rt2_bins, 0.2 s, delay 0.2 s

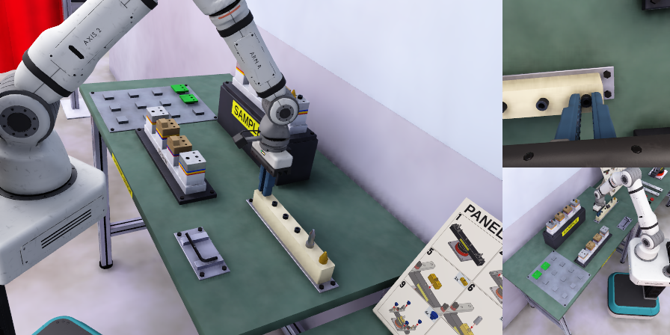R 400 -383 56, 0 0 -100, 55 84 0, 12. Base. Camera -458 -724 691, 77 35 -53, 48 -87 13

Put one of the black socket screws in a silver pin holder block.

0 128 128 148 128 128 128 255 128 128 128
